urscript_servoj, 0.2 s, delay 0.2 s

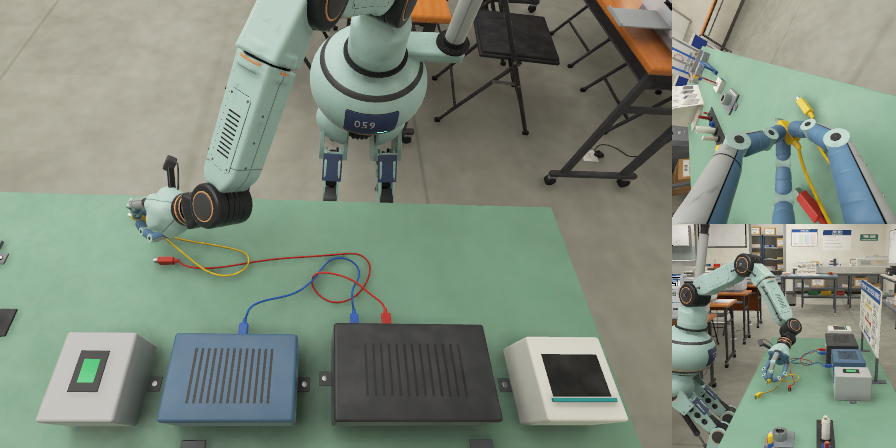R joints 31 52 83 107 -52 125, 397 -498 69, -25 -79 -56, 2 58 -82, 7, tips 0 -6 145, 13 7 146, -12 6 146. Torso joints 230. Base. Camera 806 -148 713, -53 6 -85, 2 100 6
servoj([0.5364, 0.9052, 1.4567, 1.8638, -0.9102, 2.1884])
rq_move(243)
set_thumb([0.000, -0.006, 0.145])
set_index([0.013, 0.007, 0.146])
set_middle([-0.012, 0.006, 0.146])
set_torso([0.230])
set_base([0.000, 0.000, 0.0000])

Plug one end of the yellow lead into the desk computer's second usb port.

servoj([0.3340, 0.8268, 1.7101, 1.6300, -1.1107, 2.2597])
rq_move(255)
set_thumb([0.000, -0.005, 0.145])
set_index([0.009, 0.005, 0.144])
set_middle([-0.008, 0.004, 0.145])
set_base([0.000, 0.000, 0.0002])
